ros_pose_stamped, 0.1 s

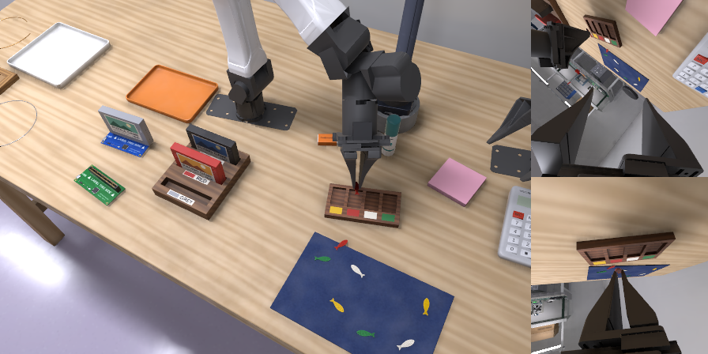R 220 -27 52, 66 19 -72, -29 96 -1, 8. L 179 195 147, 57 -61 -55, 33 79 -53, 75. Camera 683 39 717, -52 -28 -81, -34 94 -10
right_pose: {position: {x: 0.2205, y: -0.0271, z: 0.0519}, orientation: {x: -0.135, y: 0.918, z: 0.051, w: 0.369}}
right_gripper: {position: 0.0076}
left_pose: {position: {x: 0.1790, y: 0.1949, z: 0.1471}, orientation: {x: 0.059, y: 0.878, z: -0.322, w: 0.349}}
left_gripper: {position: 0.0750}

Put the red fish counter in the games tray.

right_pose: {position: {x: 0.2201, y: -0.0290, z: 0.0499}, orientation: {x: -0.130, y: 0.919, z: 0.049, w: 0.370}}
right_gripper: {position: 0.0000}
left_pose: {position: {x: 0.1790, y: 0.1950, z: 0.1471}, orientation: {x: 0.058, y: 0.878, z: -0.322, w: 0.349}}
